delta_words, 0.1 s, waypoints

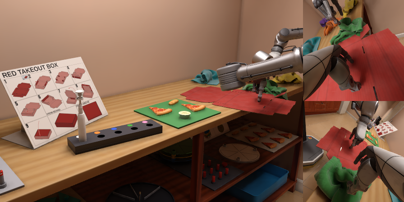R 708 383 1720, 1 100 0, -74 0 -67, 40, tips 13 12 129, 16 89 130, 7 47 80, -11 44 72. L 579 456 1523, -5 99 -14, -29 -14 -94, 46, tips 12 -8 133, 16 -92 135, 7 -47 80, -11 -43 72. Base. Camera 1360, 0 30 96, 100 0 0

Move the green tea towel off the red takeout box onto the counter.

R left 1 down 2 away 1 tipaway 0 open 1t500501500i500500500m500501500r500500500 L left 2 down 18 near 7 tipnear 4 cw 1 tipleft 1 close 4t500500500i503506501m500500500r500499500 B500500500
